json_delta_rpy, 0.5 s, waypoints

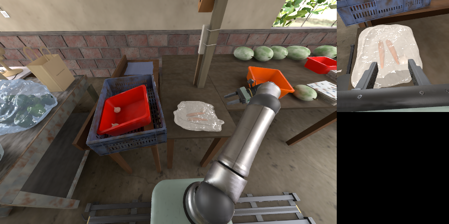R 577 -282 138, 11 86 -50, 99 -13 1, 58. Base. Camera 12 147 651, 67 -3 -74, -4 -100 0

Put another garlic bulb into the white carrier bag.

{"arm": {"position": {"x": 8.5, "y": 73.8, "z": 105.9}, "rotation": {"roll": -14.8, "pitch": 2.3, "yaw": 7.5}}}
